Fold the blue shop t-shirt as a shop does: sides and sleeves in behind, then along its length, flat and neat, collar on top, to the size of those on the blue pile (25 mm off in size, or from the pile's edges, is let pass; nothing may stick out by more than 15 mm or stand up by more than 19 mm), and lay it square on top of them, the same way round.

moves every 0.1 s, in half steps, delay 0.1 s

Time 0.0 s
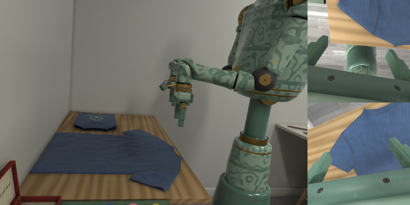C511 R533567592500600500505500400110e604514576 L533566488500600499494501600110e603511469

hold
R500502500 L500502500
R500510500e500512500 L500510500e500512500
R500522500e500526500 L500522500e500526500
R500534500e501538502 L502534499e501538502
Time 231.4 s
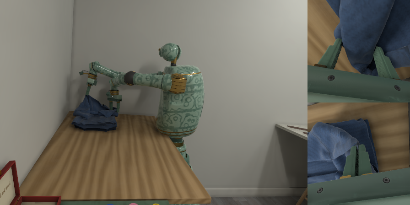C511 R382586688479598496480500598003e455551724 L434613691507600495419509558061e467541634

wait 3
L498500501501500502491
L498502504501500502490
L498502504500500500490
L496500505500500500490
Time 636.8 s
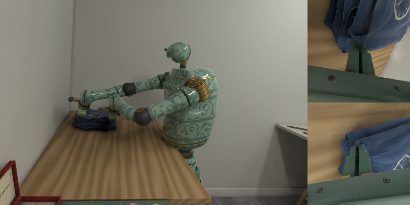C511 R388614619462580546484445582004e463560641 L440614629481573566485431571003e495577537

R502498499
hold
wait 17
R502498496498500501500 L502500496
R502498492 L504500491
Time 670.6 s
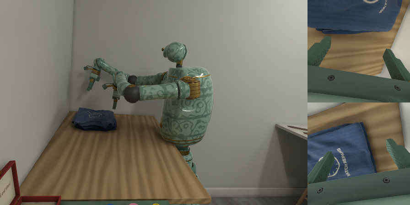C511 R383577694471595490486506599099e462554720 L441586641483585550488448585100e479552549

hold
hold
hold
hold
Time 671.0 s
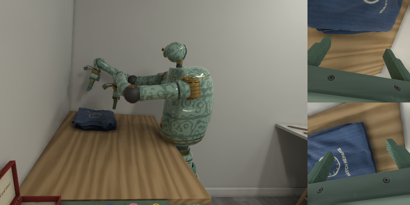C511 R383577694471595490486506599099e462554719 L441586641483585550488448585100e479552549

hold
hold
R500500493499506498460 L502500503498506501460
R500500484497512499460 L501502506496510505460
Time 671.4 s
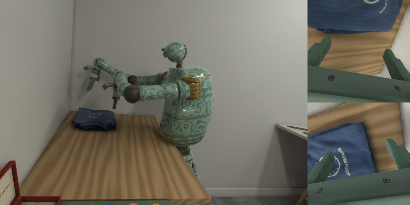C511 R383577694471595491486506599095e462554719 L441586641483585550489448585100e479552549

R498500480496514498471 L500502507494514506462
R498500480496516498500 L500502507494516506500
R499500478495518496500 L499502510492518507500
R499502475495520496500 L500504512492520507500
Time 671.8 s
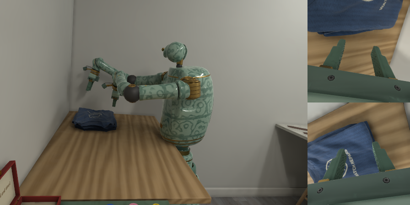C511 R382578690472596491498509600050e461554717 L441587643485587548500452588050e478551551

R498502473494522497500 L500504512492520507500
R497502471494522497500 L500504512492520509500
R497502471494522497500 L499504510492522509500
R496502470494524497500 L500504512492524509500
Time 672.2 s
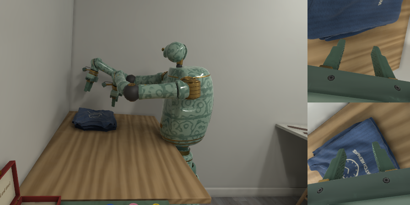C511 R382579684474596491514513598050e459553713 L441588645487589544516458589050e477551556

R498504469494526497500 L498506513491524508500
R498506469494526494500 L499506514489524509500
R497508467494526494500 L499506514490526510500
R496508465493528495500 L498508513490526510500
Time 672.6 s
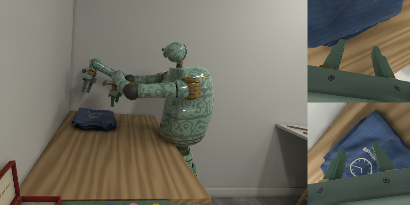C511 R381580677476597491533517593050e458553709 L440589648489591540535466587050e477550561

R496508465493528495500 L498508513490526510500
R495510468494528497500 L496508514490526510500
R495514468494528497500 L496508514490526510500
R497516467493528495500 L497510511488528512500
